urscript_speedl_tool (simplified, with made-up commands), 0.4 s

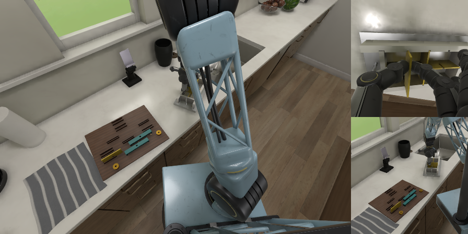R 77 664 672, 9 98 18, 41 -20 89, 0, tips 0 -12 175, 30 98 176, 0 8 177, -30 100 175. Camera 1676, 0 83 56, 100 0 0

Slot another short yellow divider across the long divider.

speedl(in_tool([0.001, -0.006, 0.025, 0.00, 0.00, 0.00]), a=5)
rq_move(255)
set_thumb([0.000, 0.000, 0.000])
set_index([0.000, 0.000, 0.000])
set_middle([0.000, 0.000, 0.000])
set_ring([0.000, 0.000, 0.000])
